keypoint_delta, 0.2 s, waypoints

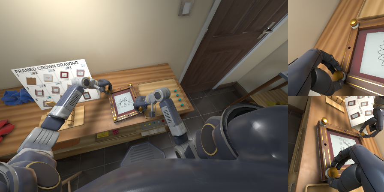R -23 610 281, 0 100 1, -97 0 23, 25, tips 15 26 125, 24 65 126, 6 67 125, -10 40 59, -22 41 52. L -280 612 440, 0 100 0, -44 0 -90, 17, tips 15 -31 124, 24 -63 125, 6 -63 125, -10 -42 56, -22 -41 52. Base. Head -13 57. Camera 1467, 0 84 54, 100 0 0

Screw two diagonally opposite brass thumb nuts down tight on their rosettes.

R500500501497500514505500481t500500500i500501500m500499500r500501504l501499505 L500500500500500519502500483t501490497i499505498m500504499r500498499l500499499 B500500500 E500500
